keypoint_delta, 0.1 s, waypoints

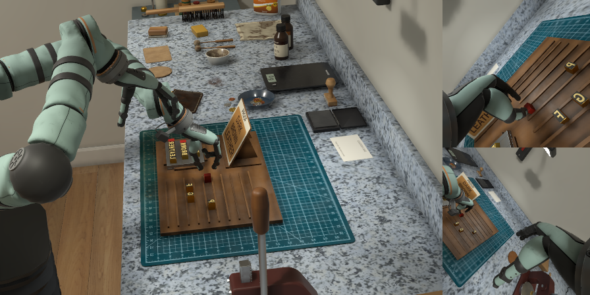R -181 626 1247, 0 100 0, 96 0 27, 81, tips 13 -10 103, 18 89 104, 3 90 105. L -91 893 1504, 0 100 0, -100 0 -9, 9, tips 13 -24 104, 13 -56 105, 6 -37 62. Base. Camera 952, -3 49 87, 100 6 0

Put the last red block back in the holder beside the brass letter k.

R500500501500501499500501499 L500504500496500500504500500t500503500i500498500m500501499 B500501500
